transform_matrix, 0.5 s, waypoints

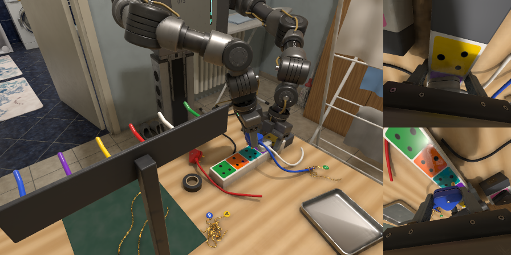R 626 -93 117, 9 24 -97, -95 32 0, 57. L 620 -4 24, 3 -26 -97, 99 11 0, 68. Camera 1050 -551 618, -69 39 -61, 51 86 -2
right matrix: -0.311 -0.947 0.085 0.626 -0.915 0.322 0.245 -0.093 -0.259 -0.002 -0.966 0.117; gripper: 0.057
left matrix: -0.103 0.994 0.027 0.620 0.960 0.107 -0.258 -0.004 -0.259 0.000 -0.966 0.024; gripper: 0.068

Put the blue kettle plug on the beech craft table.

right matrix: -0.357 -0.929 0.097 0.633 -0.897 0.370 0.243 -0.094 -0.262 0.000 -0.965 0.191; gripper: 0.048
left matrix: -0.106 0.994 0.028 0.620 0.960 0.110 -0.256 -0.004 -0.257 0.000 -0.966 0.026; gripper: 0.059
